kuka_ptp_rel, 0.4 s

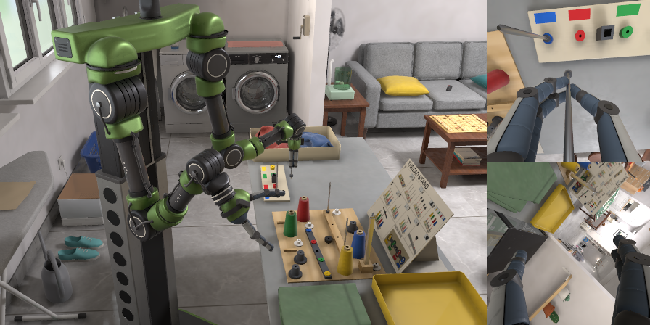R joints 6 5 138 4 -106 -76, 540 -169 1231, 62 61 -50, -20 73 65, 126, tips 0 -75 146, 12 74 147, -12 74 147. L joints 65 5 98 -28 -75 -133, 230 659 950, 1 -1 -100, -37 93 -1, 0, tips 0 6 145, 12 -8 147, -12 -3 145. Torso joints 763. Base. Camera 1007 -1124 1932, -45 77 -45, 87 50 0

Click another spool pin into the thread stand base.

L: PTP_REL {A1 11.58, A2 6.16, A3 -9.09, A4 5.63, A5 7.42, A6 -9.71}
